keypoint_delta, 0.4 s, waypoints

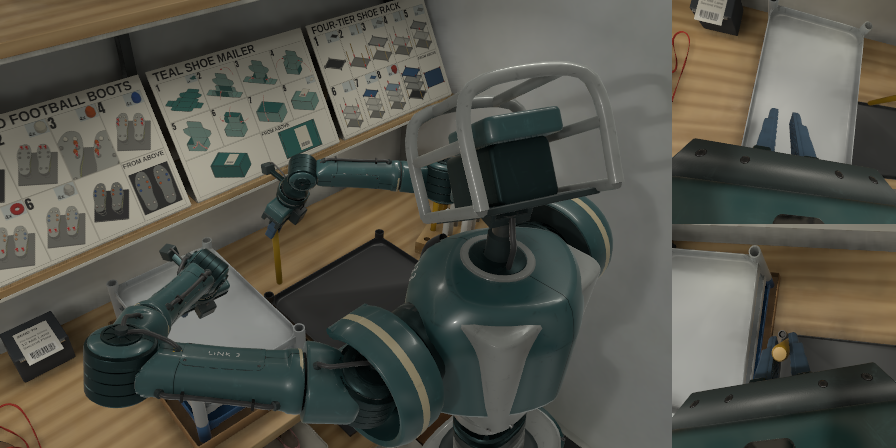R -152 878 1148, -37 90 22, 51 0 86, 15. L -296 868 882, -34 84 43, 79 0 62, 18. Base. Camera 1127, 0 60 80, 100 1 0

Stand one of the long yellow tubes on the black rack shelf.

R476517486505499510488500485 L500500500500500500500500500 B500500500
